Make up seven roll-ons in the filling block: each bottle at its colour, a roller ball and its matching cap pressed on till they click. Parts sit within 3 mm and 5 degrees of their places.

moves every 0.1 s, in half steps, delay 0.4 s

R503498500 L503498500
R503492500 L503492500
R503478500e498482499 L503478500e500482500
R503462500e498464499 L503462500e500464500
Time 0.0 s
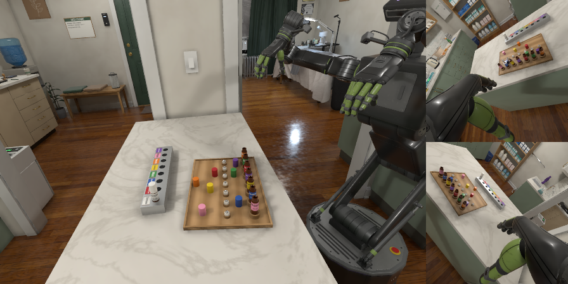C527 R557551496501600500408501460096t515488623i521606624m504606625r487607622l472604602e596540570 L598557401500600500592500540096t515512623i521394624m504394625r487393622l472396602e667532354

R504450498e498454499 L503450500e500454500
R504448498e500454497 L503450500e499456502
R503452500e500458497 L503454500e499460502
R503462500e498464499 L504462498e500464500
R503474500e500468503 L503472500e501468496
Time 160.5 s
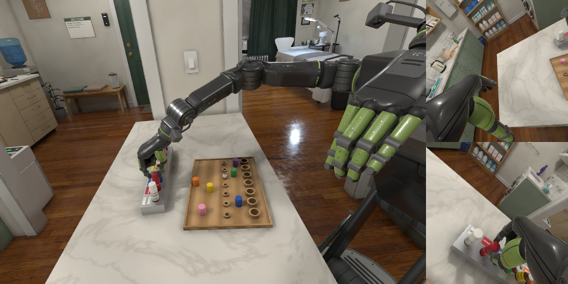C527 R443602394497600499401497485008t515530624i515562625m507545564r490542558l478541552e527538447 L548542318500600500592500540096t515512623i521394624m504394625r487393622l472396602e617516270

R513458506500522503500
R548468514500526500500m500499503r500500502l500499502
R583488525500526500500m500498504r500500504l500498504
R602506533500526500500m500500503l500500503
R605516536500526500500m500498504r500500503l500500503
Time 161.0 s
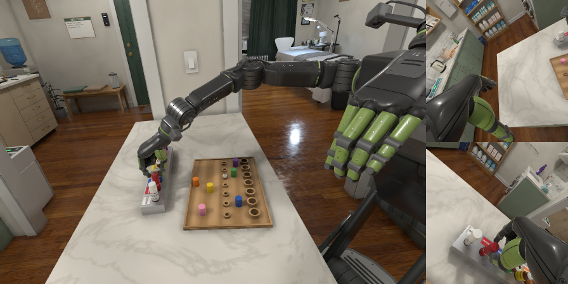C527 R443599395496600500401496490013t515527625i515565626m507545564r490541558l478541552e527535448 L548542318500600500592500540096t515512623i521394624m504394625r487393622l472396602e617516270

R605524533500526497500m500498504r500500502
R605528533500526497500m500498504r500500502e513498537
R604530532501526498500m499500502r500500502l501500501e511500530
R602532531501526498500m499501502l501500501e508506522
R596534528501526498500
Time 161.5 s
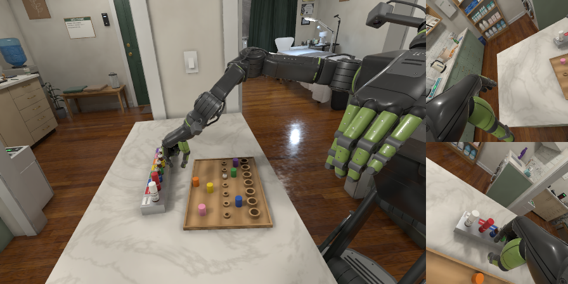C527 R464598401495600500401495512012t515527625i515566626m507543568r490541562l478541556e531531461 L548542318500600500592500540096t515512623i521394624m504394625r487393622l472396602e617516270

R585534526501524498500r500499501l500499501
R563532519500516497500m500501501
R538526511m500501501
R519514505m500501501l501500501
Rm500501501
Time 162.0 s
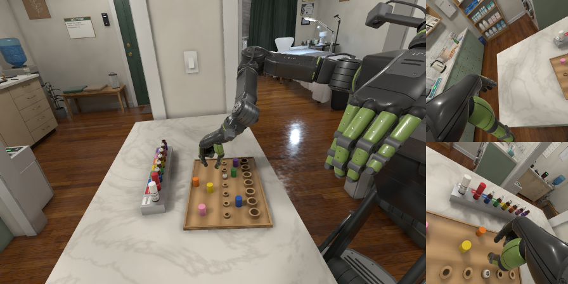C527 R491606409495600501407495536012t515527625i516566626m506542572r490541565l479540558e534532470 L548542318500600500592500540096t515512623i521394624m504394625r487393622l472396602e617516270

hold
hold
R503518500
R503536500
R502538501
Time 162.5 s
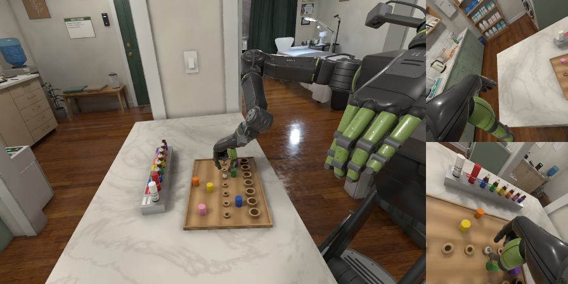C527 R500612412497600501410497543012t515527625i516566626m506543574r490540566l479539559e534534471 L548542318500600500592500540096t515512623i521394624m504394625r487393622l472396602e617516270

R502530501
R503516500
hold
hold
hold
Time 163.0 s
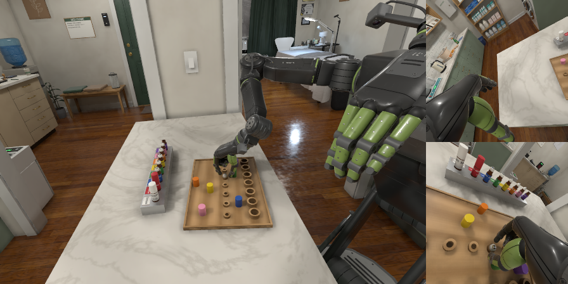C527 R500619412497600501410497543012t515527625i516566626m506544574r490540566l479539559e533537470 L548542318500600500592500540096t515512623i521394624m504394625r487393622l472396602e617516270

R503496500t500505500i500494500
R503494500
R502494501t500505500i500493500
R503494500i500496499
Rt500504499i501492498m500500499l500500499
Rt501507498i502490497m500500497r500500497l500500497
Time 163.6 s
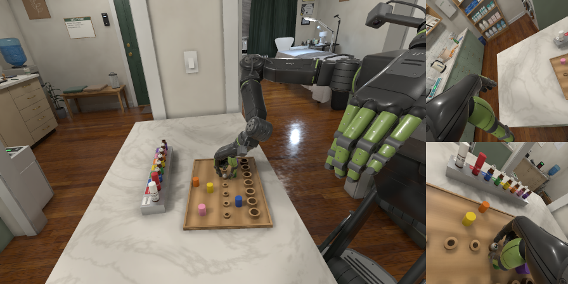C527 R501620412497600501410497543009t515530624i515564626m506544574r490540566l479539559e533538469 L548542318500600500592500540096t515512623i521394624m504394625r487393622l472396602e617516270

hold
R503496500t500507498i501491497m500500497r500500497
R500480503500496500500m500500497r500500497l501501498
R492462509500494500500m500500497l501501498
R467456527500494500500t501507498i501493498m500500497r500500497l500501498
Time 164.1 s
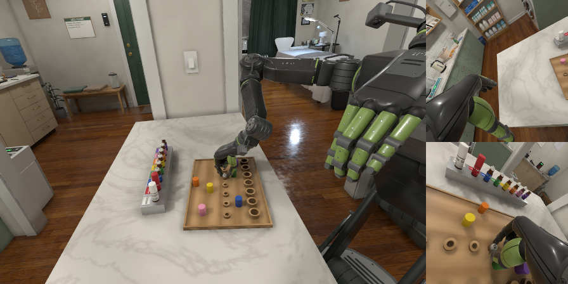C527 R500619412497600501410497543003t515533624i516560626m506544572r490540564l479539558e533538469 L548542318500600500592500540096t515512623i521394624m504394625r487393622l472396602e617516270

R444458545m500500497r500501497l500500498
R430464556500496500500
R423468561500494500500m500500497l500501498e523488535
R420472561502494501500e518490525
R420472561502494501500r500501499e513498519
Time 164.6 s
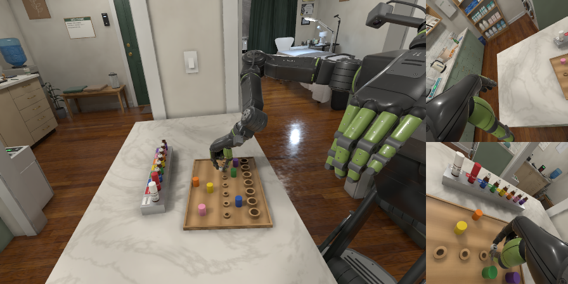C527 R493611418497600501408497539003t515533624i516559626m506544568r490540559l479541554e536535476 L548542317500600500592500540096t515512623i521394624m504394625r487393622l472396602e617516270

R423474561500494500500e510496513
R423476561499494502500
R420476561500494503500
R422478562502494501500
R422478560500494500500
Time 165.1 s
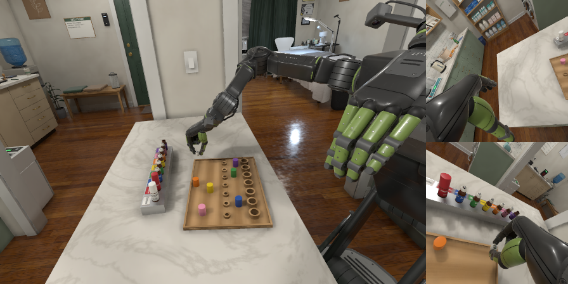C527 R471604434498600501406498534003t515533624i516559626m506544565r490542558l478542552e541533484 L548542318500600500592500540096t515512623i521394624m504394625r487393622l472396602e617516270

R423480558499494502500
R430484553500494503500
R437490547500496503500
R455500532
R475506518
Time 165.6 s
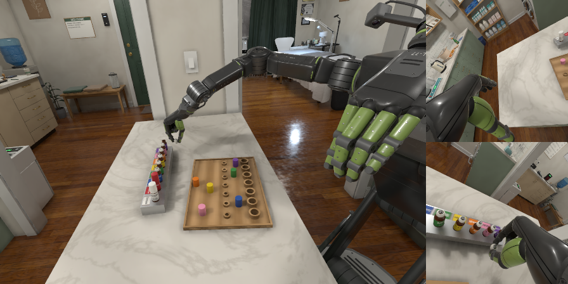C527 R449599452498600501404498528003t515533624i516559626m506544565r490542558l478542552e540533481 L548542318500600500592500540096t515512623i521394624m504394625r487393622l472396602e617516270

R491504508
R500500500
hold
hold
R504502498
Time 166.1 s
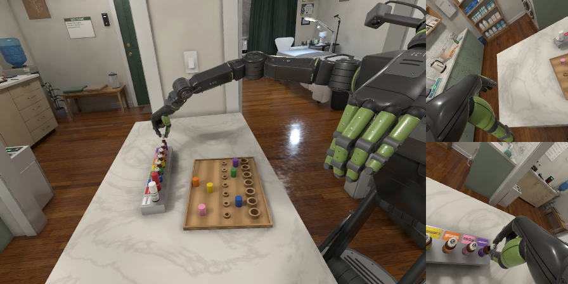C527 R438599460497600501404497526003t515533624i516559626m506544565r490542558l478542552e536536475 L547542318500600500592500540096t515512623i521394624m504394625r487393622l472396602e617516270

R504508498
R504514498
R504518498
R503512500
hold
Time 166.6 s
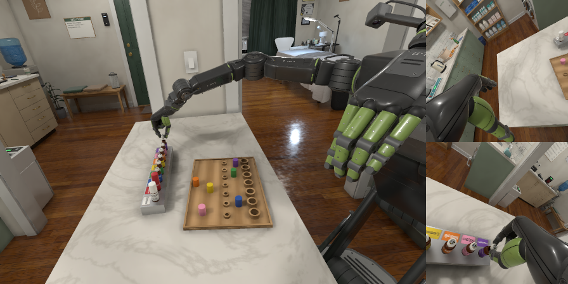C527 R438600460497600501404496527003t515533624i516559626m506544565r490542558l478542552e535537475 L548542318500600500592500540096t515512623i521394624m504394625r487393622l472396602e617516270

hold
R504498498t501505499i501495499
Rt500502500i500498500
Rt500499500i500501500
Rt500497500i500503500
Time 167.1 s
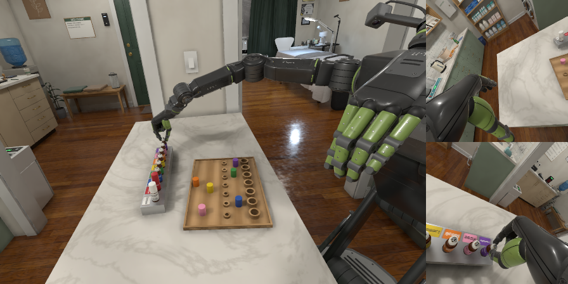C527 R438603460496600501404496527003t515534624i516559626m506544565r490542558l478542552e535538475 L548542318500600500592500540096t515512623i521394624m504394625r487393622l472396602e617516270

Rt500495500i499505500
R503498500500498500500t500494500i499506499m500499504r500500503l500499502
Rt500497500i499504499m500499505r500500504l501497503
R504496498500500500500m500500504r500499503l500499503
R504492498m500500502r500500502
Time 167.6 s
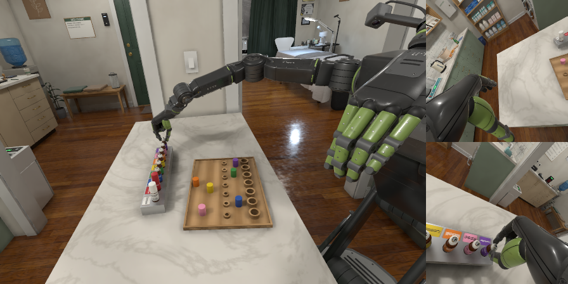C527 R438603460497600501404496527006t515531624i516561626m506544565r490542558l478542552e535538475 L548542318500600500592500540096t515512623i521394624m504394625r487393622l472396602e617516270

R504480498m500500502r500500502l500500502
R503468500501500498500i500499500m500500502r500500502
R490470502498500490500m500500502r500500502l500500502
R479478503494500482500m500500502r500500502l500500502
R476490501497500485500m500500502
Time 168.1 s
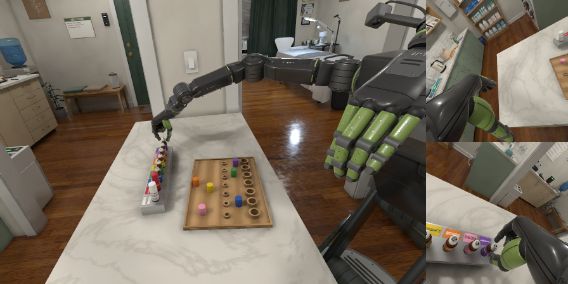C527 R438602460497600501403497526012t515527624i515567625m506543570r490541562l478540556e535538475 L548542318500600500592500540096t515512623i521394624m504394625r487393622l472396602e617516270

R480498499498500493500m500500502r500500502
R490504502r500499501l501500501
R502510504m500501502r500499501
R506512502
R506518502
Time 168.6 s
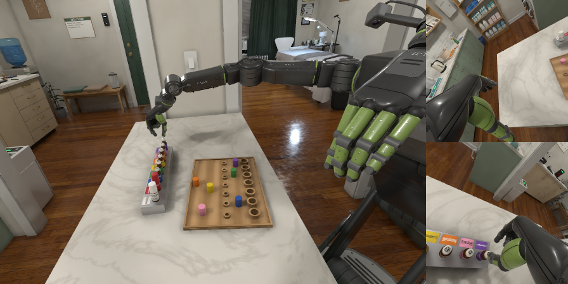C527 R433598461507600498404507526012t515527624i515566625m507543572r490541565l478539558e530539463 L547542318500600500592500540096t515512623i521394624m504394625r487393622l472396602e617516270

R504524501
R504530501
R503530503t501498501
hold
R501530506t501496502
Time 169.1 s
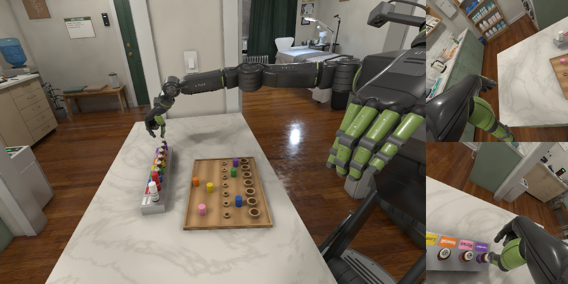C527 R432600461507600497404507526011t515529624i515566625m507544575r490540566l479539559e528543457 L548541318500600500592500540096t515512623i521394624m504394625r487393622l472396602e617516270

Rt502495502
Rt502494502
R501528506
R501512506t502493502
R499490504
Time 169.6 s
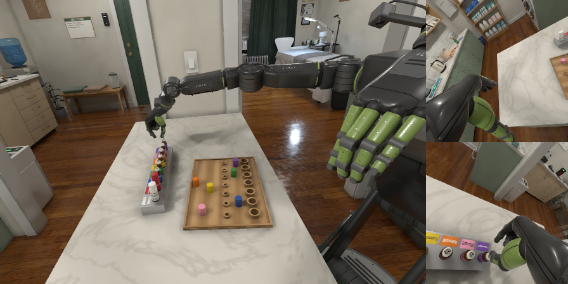C527 R433600461507600497404507526009t514531623i515566625m507544575r490540566l479539559e528543456 L548542317500600500592500540096t515512623i521394624m504394625r487393622l472396602e617516270

R502482504505500507500t501494502
R514486499506500515500t500498501
R531494497504500517500t499502499e531466581
R532502493501500514500t499504499e526474553
R523514491e514494524
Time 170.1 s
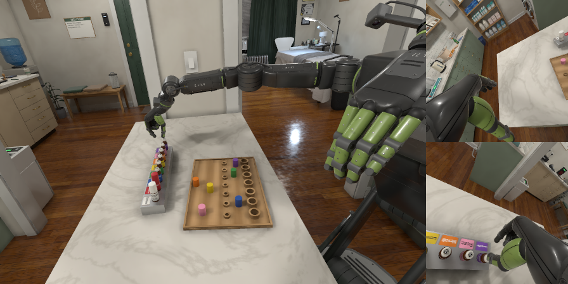C527 R432599461506600499404506526015t516524625i515566625m507544575r490540566l479539559e529541460 L547542318501600500592499540096t515512623i521394624m504394625r487393622l472396602e617516271

R514522493
R505522497500500500500
R503514497
hold
R506496499
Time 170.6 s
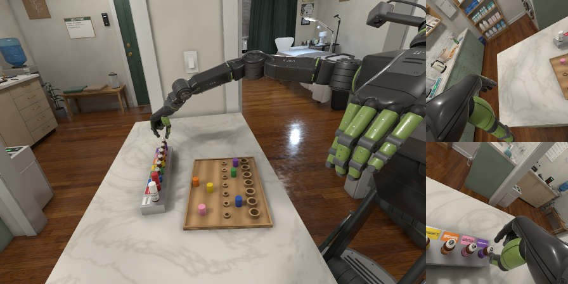C527 R437601460497600501404497526012t515527625i515566625m507544575r490540566l479539559e535535473 L548541318500600500592500540096t515512623i521394624m504394625r487393622l472396602e617516270

hold
hold
Rt500505500i501496501
hold
Rt500505500i501495500
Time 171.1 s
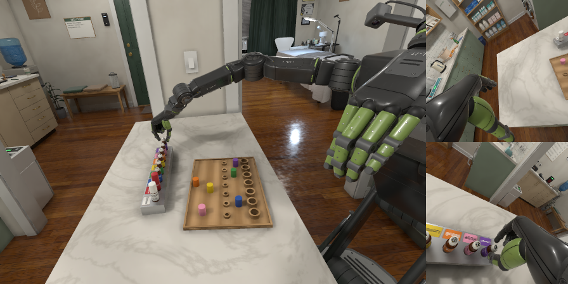C527 R437603460497600501404497526012t515528625i515566625m507544575r490540566l479539559e535537474 L548542318500600500592500540096t515512623i521394624m504394625r487393622l472396602e617516270

Rt500501499i500497499
Rt500505498i500493498m500500498r500500499l500500499
Rt500507498i501492498m500500497r500500497l500500497
R503492500m500500497
R503482500m500500497r500500497
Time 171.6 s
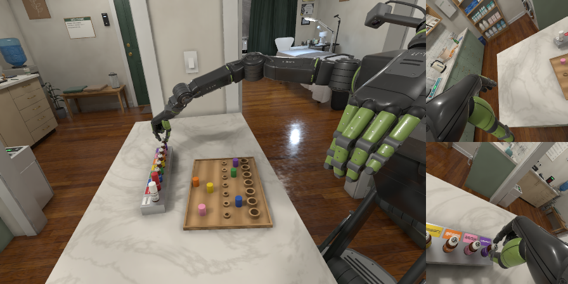C527 R437604460497600501404497526005t515532625i516561626m507544575r490540566l479539559e535537474 L547542318500600500592500540096t515512623i521394624m504394625r487393622l472396602e617516270

R504478498t501507498m500500497r500500497l501501498
R504484498m500500497l501501498
Rm500500497r500500497l500501498
hold
Rm500500497r499501498l500500498
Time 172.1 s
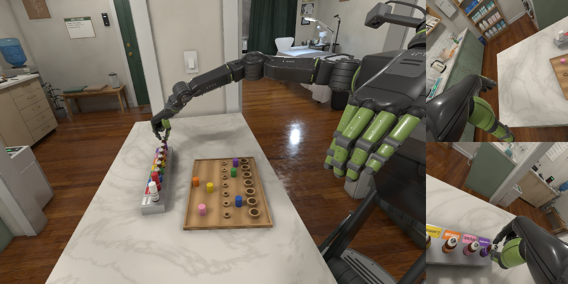C527 R437602460497600501404497526003t515533624i516559625m507544571r490540562l479539556e535536474 L547542318500600500592500540096t515512623i521394624m504394625r487393622l472396602e617516270

R504498498
R504506498
R504514498m500500498r500501499l500501499
R504510498
R503502500
hold
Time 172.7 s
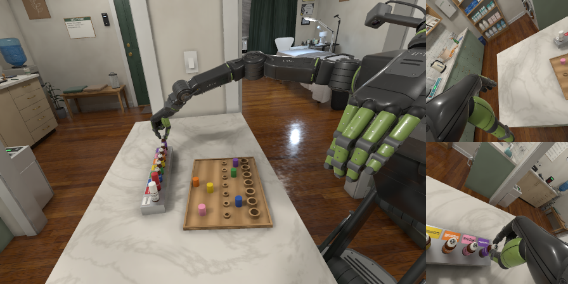C527 R437601460497600501404497526003t515534624i516559625m507544566r490541559l479541553e535536474 L548542318500600500592500540096t515512623i521394624m504394625r487393622l472396602e617516270

hold
hold
R504498498t500504499i500496499
Rt500501500i500499500
Rt500498500i500501500
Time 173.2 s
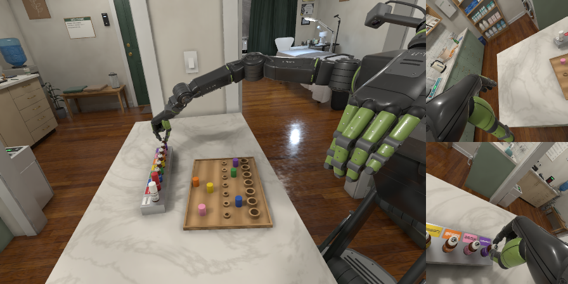C527 R437603460497600501404497526003t515534624i516559625m507544564r490542558l478542552e535537474 L548542318500600500592500540096t515512623i521394624m504394625r487393622l472396602e617516270

R504492498500498500500t500496500i500503500
R507474495500488500500t500493500i500508500m500500501r500500501l500500501
R514460486500478500500t500486500i499515500m500498503r500500502
R536466463500474500500t500490500i499512500m499499507r500497504l501497503
R560480438502474501500m499499507r500497504l500499503
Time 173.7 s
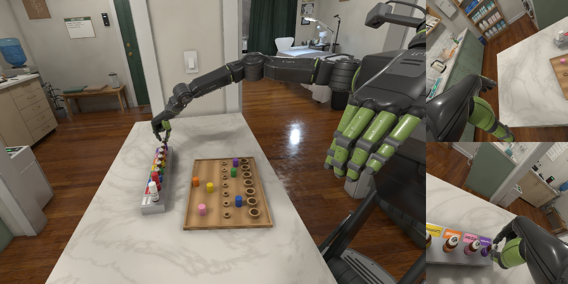C527 R437603460497600501403497526005t515532624i516560626m507544564r490542558l478542552e535537474 L548542318500600500592500540096t515512623i521394624m504394625r487393622l472396602e617516270

R571490424502474501500t500498500m500501506r500498503l500499502
R575498419500474500500r500500502l500500502
R576506418498474499500m500501502r500500502
R575510417498474499500l500500502e508494509
R575510417500474500500r500501501
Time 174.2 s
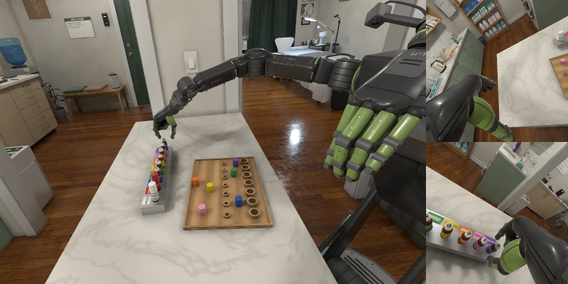C527 R444597452496600501400496508024t515520624i515575626m506543570r490539561l479540555e539533481 L548542318500600500592500540096t515512623i521394624m504394625r487393622l472396602e617516270

R575508417501474498500r500501501l500500502
R575508419500474497500r500501501
R574510418498474499500r500501501l501500501
R574510418500474500500
R575510417500474500500r500500501l501499501e484494476
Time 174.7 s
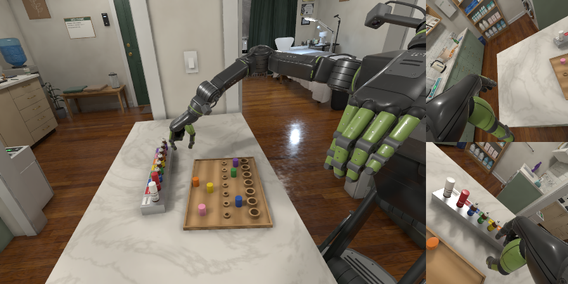C527 R466599427496600500402496481026t515519624i515575626m506544574r490539564l478540558e543532486 L548542318500600500592500540096t515512623i521394624m504394625r487393622l472396602e617516270

R575510417500474500500e480494471
R574510418500472500500e479496466
R575512419498472499500e476498460
R574514421498474499500
R567516426500474500500
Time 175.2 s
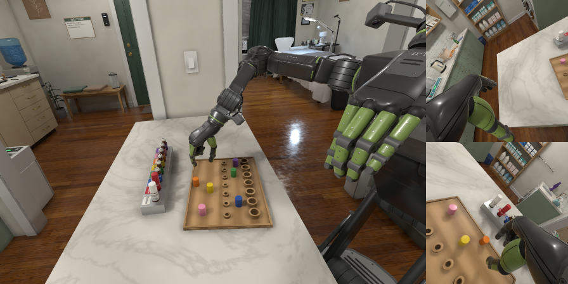C527 R486602405496600499410496457026t515519624i515575626m506544574r490540566l479539559e540532482 L548542318500600500592500540096t515512623i521394624m504394625r487393622l472396602e617516271

R559518435500476500500
R544520453500484500500
R526518472
R513510487
hold
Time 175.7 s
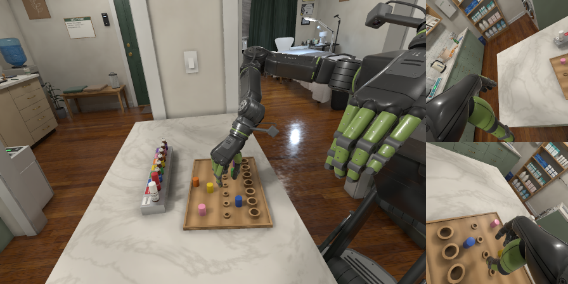C527 R505607383497600498423497436026t515519624i515575626m506544574r490540566l479539560e534532471 L548542318500600500592500540096t515512623i521394624m504394625r487393622l472396602e617516271

hold
hold
hold
hold
hold
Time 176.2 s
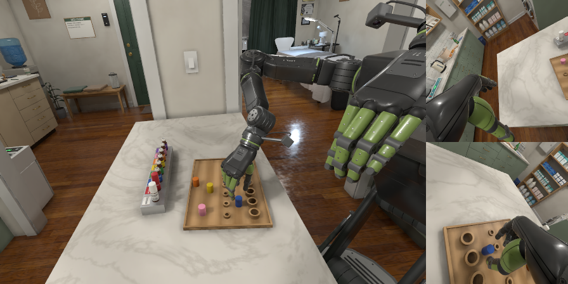C527 R509610378497600498426497432026t515519624i515575626m506544574r490540566l479539560e532534467 L548542318500600500592500540096t515512623i521394624m504394625r487393622l472396602e617516271

R500500503
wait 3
R500512500t500512500i500487500
R498526499
R501528498t500511500i501487499
R503522500t500503500
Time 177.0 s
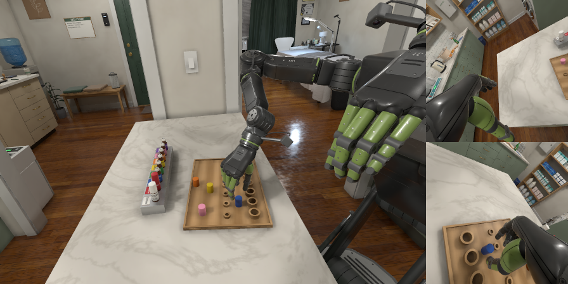C527 R509610378497600498426497432026t515519624i515575626m506544574r490540566l479539560e532534467 L548542318500600500592500540096t515512623i521394624m504394625r487393622l472396602e617516270

R502512501t500499500
Rt501504498i501493498m500500499r500501499l500501499
Rt501509497i501489497m500500497r500500497l500500497
R502496501500502500500t501511497i501489497
R493480505498510499500m500500497r500500497l501500497
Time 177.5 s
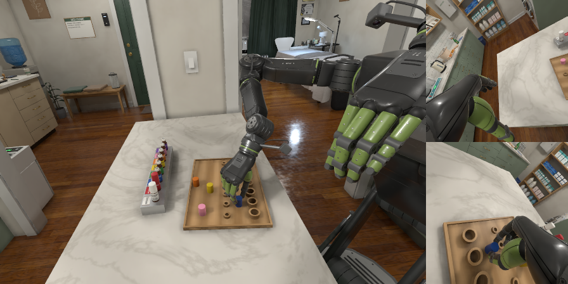C527 R509616378497600498426497432009t515529625i515563626m506544574r490540566l479539560e532538466 L548542317500600500592500540096t515512623i521394624m504394625r487393622l472396602e617516270

R480462509500520500500t501509498i501492498m500500497r500500497l501501497
R453454518500522500500t501506499i501496499m500500497r500500497e505472507
R429454529500522500500t501505499m500500497r500500497l500500498e506470508
R414456538500524500500m500500497r500501498l500501498
R408458538500524500500i500496499
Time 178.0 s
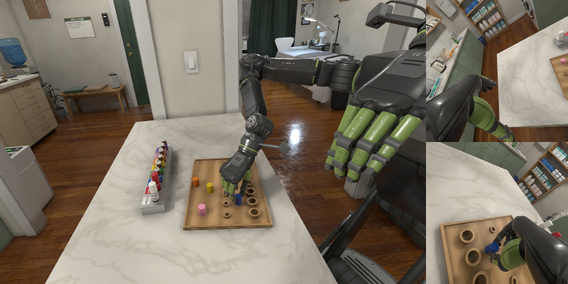C527 R507614379498600498423497436008t515529624i515561625m506544570r490540563l479539556e532537467 L548542317500600500592500540096t515512623i521394624m504394625r487393622l472396602e617516270

R405462538500522500500r499502500l500501500
R405464538499522502500
R405466538500522503500i501495499m500500501
R405466538502522501500t501506498i501494498m500501500r500500499
R405468538500524500500t501507498i501492497m500500499r500501498l500500499
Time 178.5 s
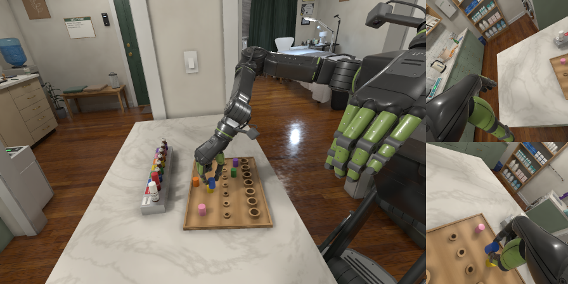C527 R486603388498600498411497455009t515529624i516562626m506544566r491541559l479541553e533531469 L548542318500600500592500540096t515512623i521394624m504394625r487393622l472396602e617516271

R407470540499524502500t501508498i501491497m500500498l500500498
R412474536500522503500i501493498m500500498r500501498
R423482532502522501500t500509498i501493498m500501498l500501499
R444494523t500510498i501491498r500501498l500501499
R464502515t501511497i502490497
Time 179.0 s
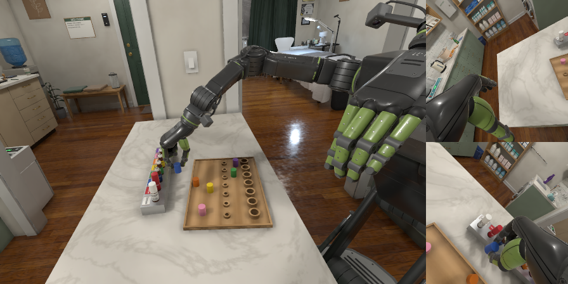C527 R459595398498600499403497475009t516529624i515561625m507544566r490542558l478541553e532530464 L548542318500600500592500540096t515512623i521394624m504394625r487393622l472396602e617516271

R485502508m500500499
R499500502t501507499i501493498
Rt500503499i500496499m500499501r500499501
Rt500504499m500499502r500499502l501499502
Rm500499503
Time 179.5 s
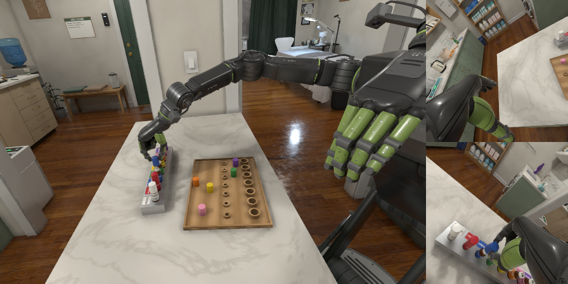C527 R442593405498600500401497487008t515530624i516561625m507545563r490543556l478542551e529532455 L548542318500600500592500540096t515512623i521394624m504394625r487393622l472396602e617516271

Rr500499502
R504496498
hold
R504496498
hold
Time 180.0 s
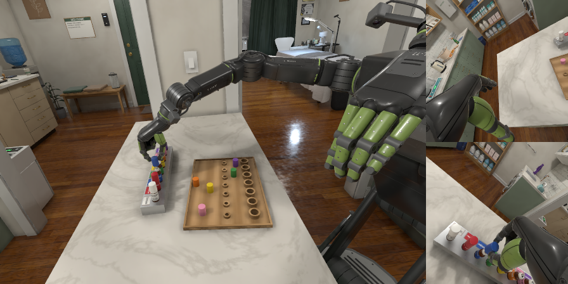C527 R442593405497600500401497487009t515529624i515562625m507544565r490542558l479541553e529533455 L548542318500600500592500540096t515512623i521394624m504394625r487393622l472396602e617516270

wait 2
R503504503
R502514504
R502524504
R502528501
R503528500
R503522500
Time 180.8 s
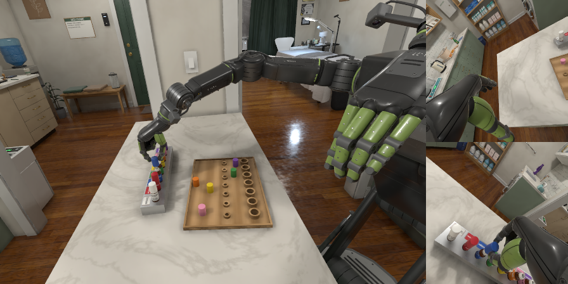C527 R442594405497600500401497487009t515529624i515562625m507544566r490541559l479541553e529533455 L548542318500600500592500540096t515512623i521394624m504394625r487393622l472396602e617516270

R504512501e499502494
hold
hold
R503498500500502500500
hold
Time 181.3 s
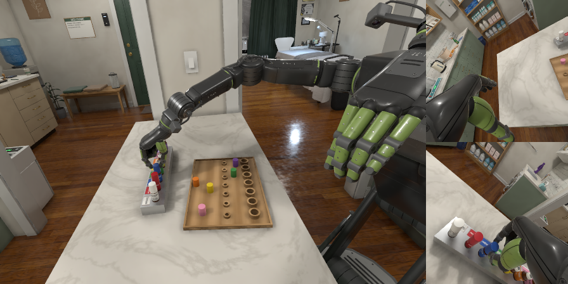C527 R442601406497600500401497487009t515529624i515562625m507544566r490541559l479541553e528536454 L548542318500600500592500540096t515512623i521394624m504394625r487393622l472396602e617516270

hold
hold
hold
hold
R503496503
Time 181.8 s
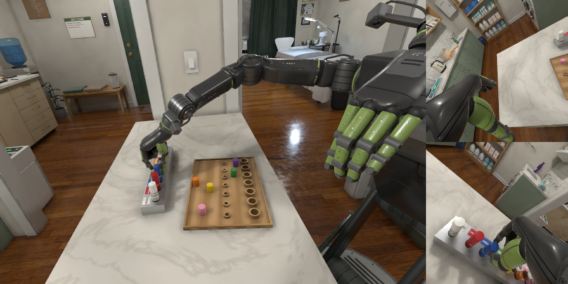C527 R442602406497600500401497487009t515529624i515562625m507544566r490541559l479541553e528536454 L548542318500600500592500540096t515512623i521394624m504394625r487393622l472396602e617516270

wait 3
Rt500502500i500498500
Rt499500500i500499500
R503498500t500498500i500502500
Rt500496500i500504500
Rt501494500i500508500m500500502r500500502l500500501
Rt500496500m500501503r500498503l500499504
Rt500499500i500503499m500501504r500498503
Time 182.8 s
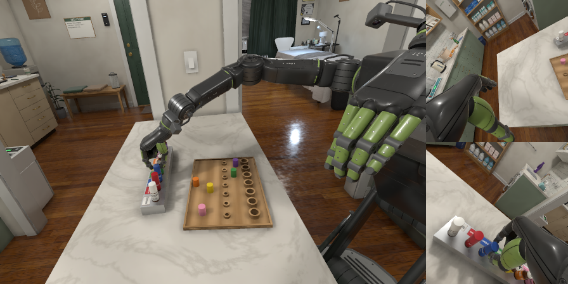C527 R442601406497600500401497487010t515528624i515562626m507544566r490541559l479541553e528536454 L548542318500600500592500540096t515512623i521394624m504394625r487393622l472396602e617516270

Rm500501504r500498503l500499504
R503490500m500500502r500500502l501499503
R503476500m499500502r500500502
R498470499501500493500m499500502r500500502
R490476497504500480500r500500502l500500501
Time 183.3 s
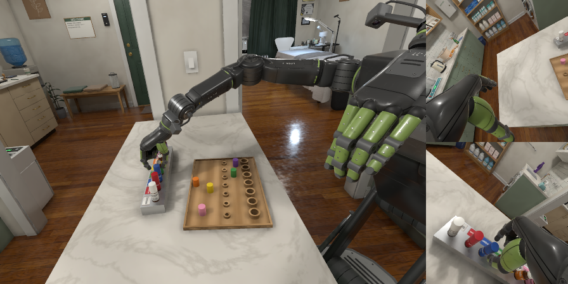C527 R442602406497600500401497487019t515523624i515570625m507545569r490540562l478540557e528536454 L548542318500600500592500540096t515512623i521394624m504394625r487393622l472396602e617516270

R481486492502500476500r500501501
R473494488502498486500m500499501r500501501
R477502494501498496500
R490508499m500499501
R502512504m500500501
